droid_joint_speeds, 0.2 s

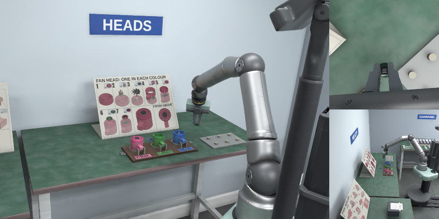R joints 46 31 16 90 -23 47 44, 524 -377 80, 14 -27 -95, -89 -45 0, 13. Torso joints 381. Base. Camera -229 933 644, 56 -76 -32, -79 -61 6

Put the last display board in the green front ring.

[-0.17, -0.25, 0.19, 0.33, 0.04, -0.07, -0.25, 0.92, 0.001, 0.000, 0.000, 0.00]
